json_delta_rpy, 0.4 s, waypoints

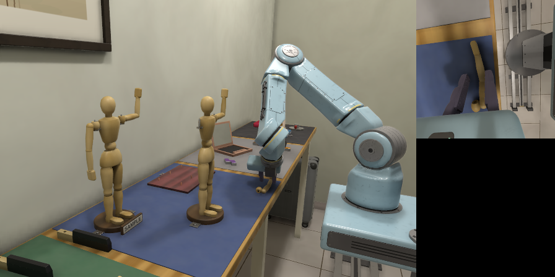R 358 46 853, 4 -50 -87, -100 -9 1, 30. Base. Camera 159 1008 1223, 40 -88 -24, -91 -42 2

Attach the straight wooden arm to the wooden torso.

{"arm": {"position": {"x": 2.2, "y": -8.0, "z": -15.2}, "rotation": {"roll": 0.0, "pitch": 0.0, "yaw": -0.1}}, "base": {"forward": 0.0, "left": 0.2, "turn_left": 0.0}}
